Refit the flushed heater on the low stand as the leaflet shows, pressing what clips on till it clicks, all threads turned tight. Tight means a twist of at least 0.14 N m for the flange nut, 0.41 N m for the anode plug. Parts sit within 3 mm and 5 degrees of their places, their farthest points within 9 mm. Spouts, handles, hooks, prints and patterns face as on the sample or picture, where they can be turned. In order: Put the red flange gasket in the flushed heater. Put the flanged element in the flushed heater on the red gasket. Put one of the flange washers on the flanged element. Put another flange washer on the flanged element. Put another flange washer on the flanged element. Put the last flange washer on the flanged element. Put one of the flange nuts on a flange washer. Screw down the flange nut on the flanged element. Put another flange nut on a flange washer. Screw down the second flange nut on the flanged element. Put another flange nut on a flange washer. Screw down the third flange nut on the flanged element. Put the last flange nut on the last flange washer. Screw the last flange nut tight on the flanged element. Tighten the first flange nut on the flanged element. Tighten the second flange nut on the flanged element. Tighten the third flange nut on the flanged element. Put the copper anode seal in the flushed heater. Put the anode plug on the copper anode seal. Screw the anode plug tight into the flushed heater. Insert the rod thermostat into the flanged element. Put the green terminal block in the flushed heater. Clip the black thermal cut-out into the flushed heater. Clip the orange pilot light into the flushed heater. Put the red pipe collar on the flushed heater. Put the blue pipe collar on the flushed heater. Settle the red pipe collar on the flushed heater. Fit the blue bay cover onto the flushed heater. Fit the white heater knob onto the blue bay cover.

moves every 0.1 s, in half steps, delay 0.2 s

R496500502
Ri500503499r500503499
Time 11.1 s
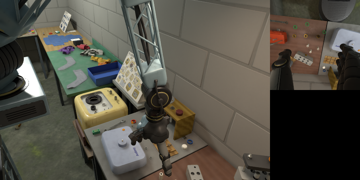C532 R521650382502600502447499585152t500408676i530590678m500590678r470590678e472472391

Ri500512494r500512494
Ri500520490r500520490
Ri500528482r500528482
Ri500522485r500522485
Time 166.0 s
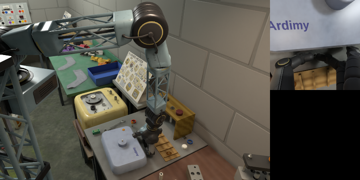C532 R521718449487598512472485595006t500484657i530606671m500513660r470607671e498535417

R495504507
R495490507i500499500
R495472507
R492444511
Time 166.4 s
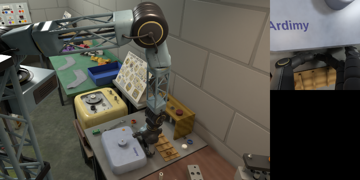C532 R520718449487598512472485595006t500484658i530603673m500513660r470602674e498535417

R485422522i500497501
R469412547500498500500i500495502
R453418572
R439442593498496501500i500495502
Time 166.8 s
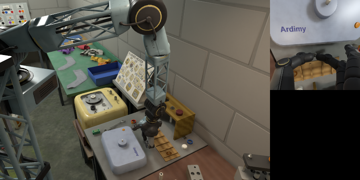C532 R519704452488598512472485595006t500484658i530601673m500513660r470603673e495524418

R431466607498490501500
R426490614498482501500
R424502615498478501500
R423510613500474500500
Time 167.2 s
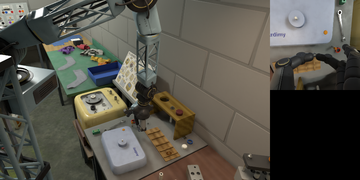C532 R507692470487598512468484593006t500484658i530596675m500513660r470603673e489510432

R420512612500474500500
R419512611500474500500
R417512610499474498500
R413514607499474498500
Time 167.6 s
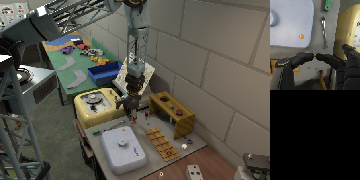C532 R492693493485598510452484586006t500484658i530596676m500513660r470603673e483511454

R409512605497474499500
R406512600498474501500
R404512596500474500500
R402512591500474500500
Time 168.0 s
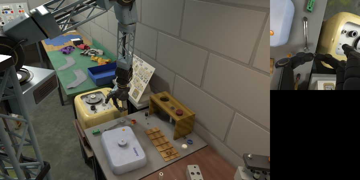C532 R475694514484598506437485576006t500484658i530596676m500513660r470603673e472513476

R396512589500474500500
R395512587500474500500
R393512584500474500500
R392512582499474498500
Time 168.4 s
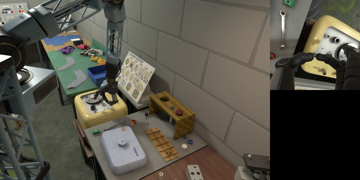C532 R455696532483598503424484563006t500484658i530596676m500513660r470603673e460517493

R393514579499474498500
R396516580500474500500
R403520576500476500500
R418526563500482500500
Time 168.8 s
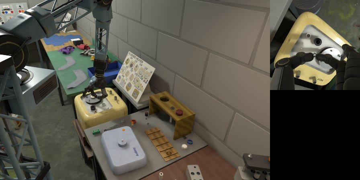C532 R433697549483599500413485547006t500484658i530596676m500513660r470603673e445521508

R434532550500488500500
R459534529
R480532513
R495522503
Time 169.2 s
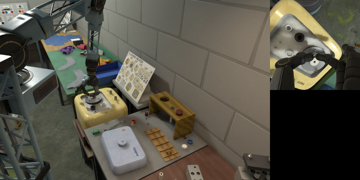C532 R418702562483598498408485536006t500484658i530596676m500513660r470603673e434529518

hold
hold
hold
hold
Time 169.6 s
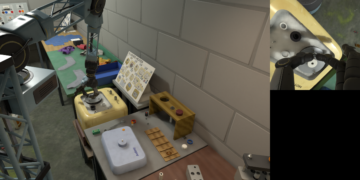C532 R417705562483598498408485537006t500484658i530596676m500513660r470603673e433533520

R496506500
R495506498
hold
R496504500
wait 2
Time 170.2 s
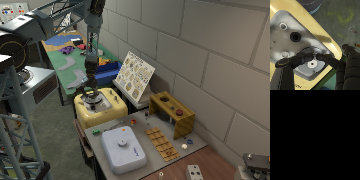C532 R417705562483598498408484537006t500484658i530596676m500513660r470603673e433533520

R498510501
R498518501497500499500
R498524501496500497500
R496526500
R496526502
